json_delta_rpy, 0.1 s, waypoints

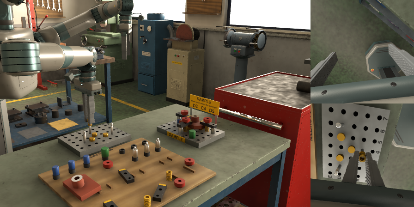R 466 -225 84, 0 0 -100, -72 70 0, 16. L 556 260 273, 0 0 -100, 0 -100 0, 128. Base. Camera 784 -1407 540, -4 95 -31, 100 5 1

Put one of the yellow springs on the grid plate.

{"right": {"position": {"x": 0.1, "y": -0.1, "z": -4.5}, "rotation": {"roll": 0.1, "pitch": 0.0, "yaw": -0.5}, "grip": 0.07}, "left": {"position": {"x": 0.0, "y": 0.5, "z": -0.1}, "rotation": {"roll": 0.0, "pitch": -0.1, "yaw": 0.0}}, "base": {"forward": -0.4, "left": 0.0, "turn_left": 0.0}}
